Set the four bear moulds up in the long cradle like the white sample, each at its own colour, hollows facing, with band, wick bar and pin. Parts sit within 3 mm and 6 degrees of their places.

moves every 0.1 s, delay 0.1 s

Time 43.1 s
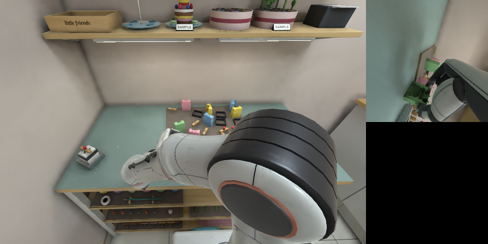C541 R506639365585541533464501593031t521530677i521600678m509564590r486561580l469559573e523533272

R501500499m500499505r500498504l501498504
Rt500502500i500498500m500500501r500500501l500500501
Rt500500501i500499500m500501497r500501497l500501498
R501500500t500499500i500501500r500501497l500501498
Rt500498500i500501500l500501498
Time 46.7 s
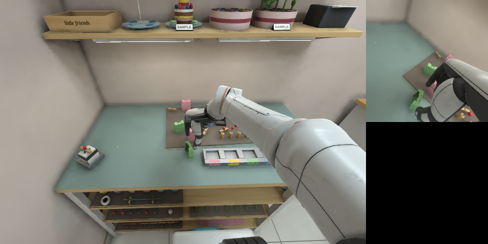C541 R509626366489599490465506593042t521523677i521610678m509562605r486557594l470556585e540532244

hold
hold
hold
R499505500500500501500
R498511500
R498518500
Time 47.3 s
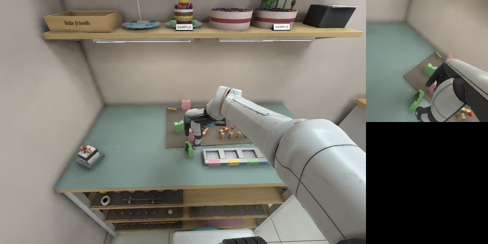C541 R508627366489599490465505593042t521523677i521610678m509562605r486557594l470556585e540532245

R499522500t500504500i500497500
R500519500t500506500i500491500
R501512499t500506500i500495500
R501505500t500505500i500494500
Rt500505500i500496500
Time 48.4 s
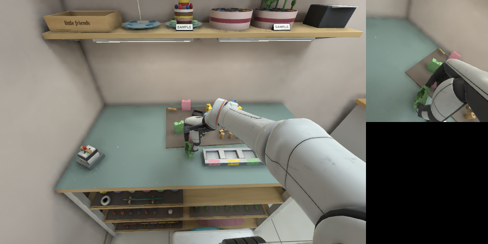C541 R508637367488599490465505593029t522531676i522601678m509562601r486557590l470556582e540532249

Rm500500496r500500496
Rt501517497m500500496r500501496l500501497
R500497499m500500496r499501496l500501497
R500492499m500500496r499501496l500501497
R503485500500499500500m500500496r499501496l500501497
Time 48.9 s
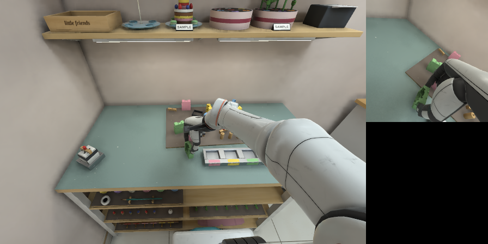C541 R508636366488599490465505593029t521531676i522601678m509562595r486558585l470557576e540532248

R508477500500496500500
R516474500500491500500m500501497r500502498l500501498
R524476500500487500500
R530480500500485500500
R533483500499483500500m500501499r499502498
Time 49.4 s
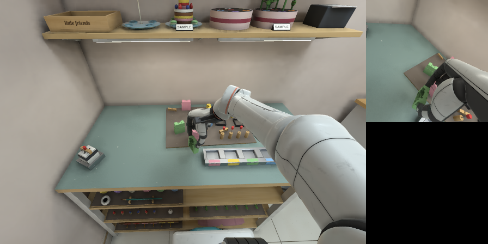C541 R514625367490599490454504589029t521531676i522601678m509563590r486560581l469559573e539532247

R534486500499482499500
R536489500499481499500
R537492499499481499500
R539495500499481499500
R540499500499480500500
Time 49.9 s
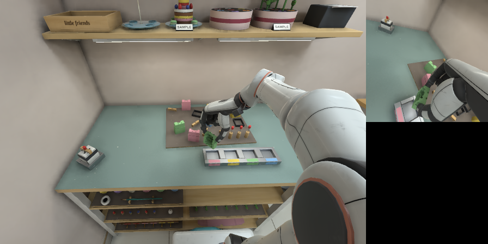C541 R533618366495599488427504568030t521531676i522601678m509564589r485561579l469559572e538531257

R541503499499479500500
R541506499498479499500
R542508499498479499500
R543511498498479499500
R544513498498479499500
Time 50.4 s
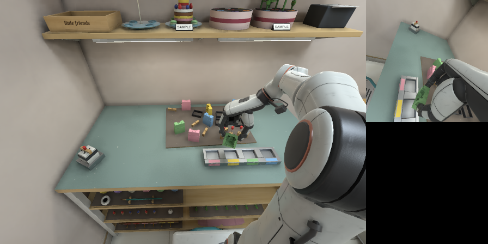C541 R555619366499599488407504536030t521531676i522601678m509564589r485561579l469559572e546533275

R541513498498480499500
R537512498497482499500
R530510498497485499500
R520508499498490500500
R510504499498495499500
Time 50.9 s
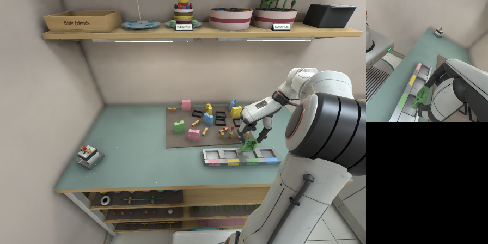C541 R576626366504599487400504501030t521531676i522601678m509564589r485561579l469559572e557539291

R504501499499498499500t502517497i501483496
R500500499
hold
hold
hold
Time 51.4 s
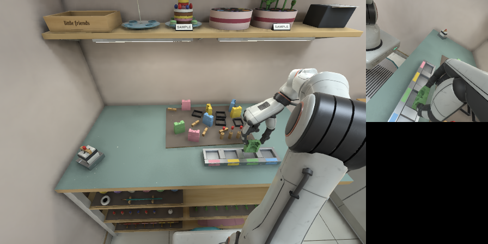C541 R579627366505599486400504497030t522531676i521601678m509564589r485561579l469559572e558540293

hold
R499499499
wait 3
R499501501500499500500
R498504502500498501500
R498508502499498501500
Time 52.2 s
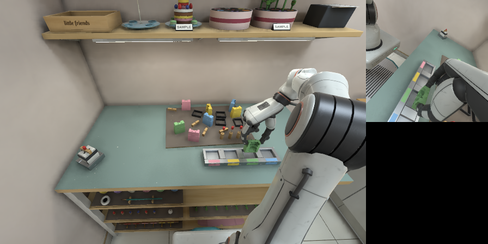C541 R578627366505599486400505496030t522531676i521601678m509564589r485561579l469559572e558540294

R500510500
R500510499
R500509499501500500500
R500507499
R500505499
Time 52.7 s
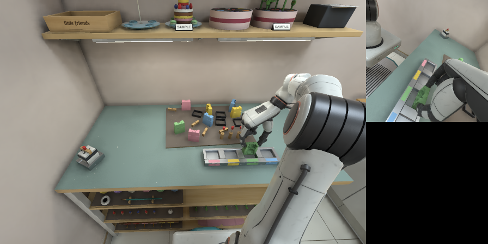C541 R578633366504599486400504494030t522531676i521601678m509564589r485561579l469559572e559541296

hold
hold
Rt500513498i502487498
Rt500504499i501496499
Rt500499500i500501500
Rt500499500i500501500
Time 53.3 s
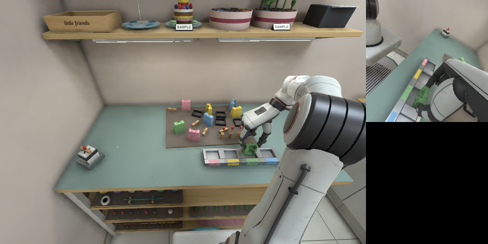C541 R578634366505599486400504494031t522530676i521601678m509564589r485561579l469559572e559541296

Rt500498500i500502500
Rt500498500i500502500
Rt500497500i500503500
Rm500500502r500499501l500499501
Rt500499500m500499508r500498506l501497504
R500495499m500499508r500498505l501497508
R500489499t499500500m500500509r501498509l501497507
R500483499m500500508r500499506l501500503
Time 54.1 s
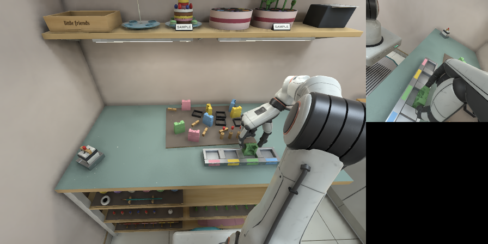C541 R578634366505599486400504494036t522526677i521606678m509563595r486559584l469556576e559541296

R499479500t499498500i500503500m500499507r500500505l501500502
R495476504501500500500t500496500i500504500m500500503r500500503l501500502
R489475511502500500500t500497500m500500502r500500503
R479479525505500500500m500500502l500500503
R468485538507500500500r500499502
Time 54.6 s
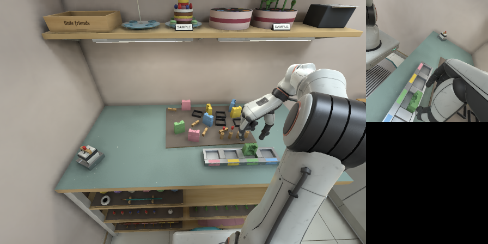C541 R576622369505599488400504494041t521523677i521609678m509562604r486558592l470555582e558540294

R462492545508500500500l500500502
R461497548509500500500
R461502549510500501500
R461505549511500501500
R462507550511500500500
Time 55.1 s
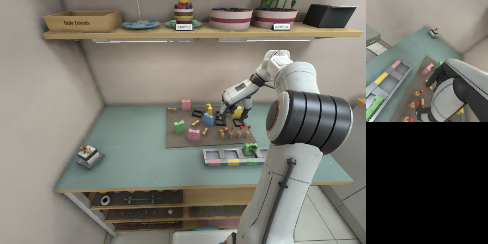C541 R557619393505600501400505495041t521523677i521610678m509562606r486557594l469555584e554543302

R463508550511500501500
R462509549511500501500
R461509549511500501500
R460508548511500501500
R460507547511500501500
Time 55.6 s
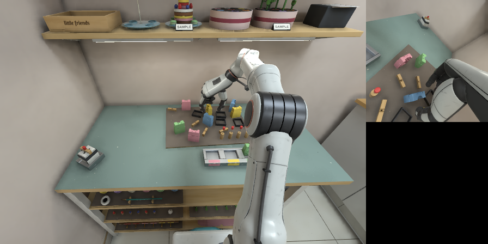C541 R535623421504599516400505495041t521523677i521610678m509562606r486557594l469555584e549552316

R458504546512500500500
R457501545512500500500
R458499542512500501500
R463498536511499501500
R474497525509499501500
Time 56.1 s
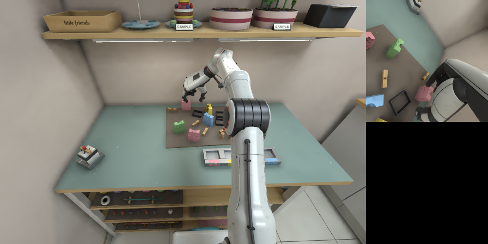C541 R513625446504594533400506497041t521523677i521610678m509562606r486557594l469555584e541564328

R483497516506500501500
R493497507504500501500
R498499502
R501499500
hold
